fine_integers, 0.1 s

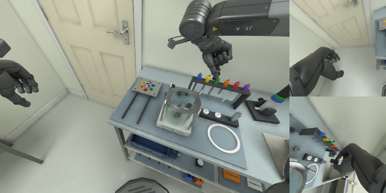R 419 -371 1044, -55 -33 -77, 59 -80 -8, 3, tips 15 33 124, 16 58 125, 6 44 63, -10 42 56, -22 42 51. L 414 247 1057, 0 0 -100, -100 -9 0, 39, tips 15 -20 125, 21 -74 126, 4 -74 125, -12 -75 122, -27 -77 109. Base. Head -13 41. Camera 132 -18 1302, 65 -16 -74, -22 -98 3
41926,-37122,104449,26792,9279,-9944,278,1507,3346,12374,1579,5841,12507,637,4406,6304,-1031,4183,5605,-2194,4192,5092,41436,24715,105684,23144,-21210,-41,3928,1488,-1970,12463,2093,-7388,12566,411,-7409,12505,-1235,-7502,12166,-2726,-7691,10934,0,0,0,-2197,7210

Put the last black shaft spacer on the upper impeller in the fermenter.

40767,-31791,104543,25788,11072,-9734,0,1684,4417,12038,1741,4791,12137,629,4405,6290,-1053,4205,5593,-2154,4191,5076,41429,24739,105689,23145,-21210,-24,3972,1501,-1937,12468,2089,-7408,12569,414,-7428,12510,-1240,-7527,12162,-2732,-7738,10930,0,0,4,-2174,7206
